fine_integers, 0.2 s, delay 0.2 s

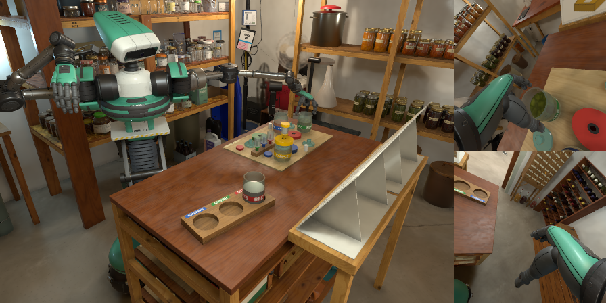R 375 -210 359, 0 -1 -100, 100 0 0, 96, tips 15 -12 123, 21 106 124, 4 106 125, -13 107 122, -28 104 102. L 101 905 121, 0 1 -100, -19 -98 -1, 91, tips 15 6 124, 24 -99 126, 6 -100 125, -10 -40 66, -22 -39 59. Base. Camera 1502 -30 686, -85 28 -45, 32 95 0
37504,-21031,35873,22165,22165,-73,9600,1496,-1204,12306,2111,10565,12424,396,10634,12532,-1254,10669,12162,-2814,10436,10223,10077,90456,12064,-31161,3045,85,9056,1474,632,12441,2394,-9875,12569,639,-9974,12498,-981,-4026,6592,-2160,-3921,5937,0,0,0

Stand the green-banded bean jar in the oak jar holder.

37495,-21048,35874,22167,22165,-72,9600,1492,-1201,12307,2112,10562,12425,393,10631,12533,-1256,10666,12164,-2816,10434,10224,10108,90471,11140,-31157,3053,82,7399,1489,-261,12446,2391,-8975,12507,635,-9023,12497,-991,-4020,6518,-2141,-3931,5938,0,-9,-4
